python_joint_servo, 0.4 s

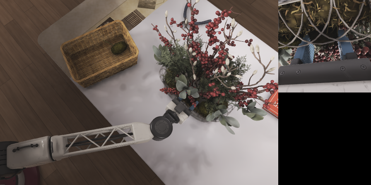R joints 30 59 24 16 93 32 -97, 1297 -615 177, 99 4 -10, -4 100 0, 50. Camera 974 -724 1124, 18 28 -94, 75 -66 -5
arm.servo_j([0.520, 1.030, 0.411, 0.281, 1.620, 0.561, -1.690])
arm.gripper.move(0.050)

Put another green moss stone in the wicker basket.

arm.servo_j([0.524, 0.999, 0.445, 0.288, 1.633, 0.563, -1.706])
arm.gripper.move(0.040)
